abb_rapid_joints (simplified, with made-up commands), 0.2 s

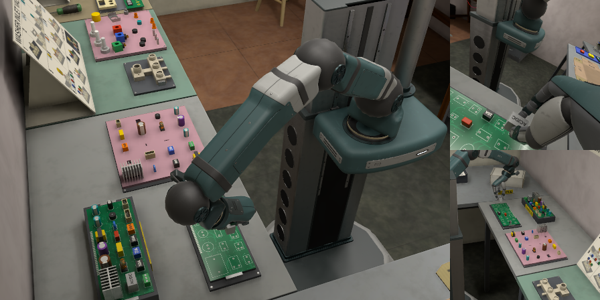R joints 66 47 70 102 -149, 223 -447 101, -33 -2 -94, 1 100 -2, 6, tips 16 31 124, 16 60 126, 7 45 63. Torso joints 541. Base. Camera 840 -679 909, -70 25 -67, 34 94 0
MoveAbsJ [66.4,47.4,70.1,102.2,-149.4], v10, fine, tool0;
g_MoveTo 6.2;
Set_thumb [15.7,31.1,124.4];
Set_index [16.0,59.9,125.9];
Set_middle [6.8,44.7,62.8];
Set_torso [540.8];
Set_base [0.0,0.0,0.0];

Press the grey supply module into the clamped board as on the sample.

MoveAbsJ [66.5,47.4,70.2,102.1,-149.5], v150, fine, tool0;
g_MoveTo 0.0;
Set_thumb [17.2,43.3,121.1];
Set_index [17.6,47.7,122.1];
Set_middle [6.7,44.7,63.6];
Set_base [28.8,0.0,0.0];
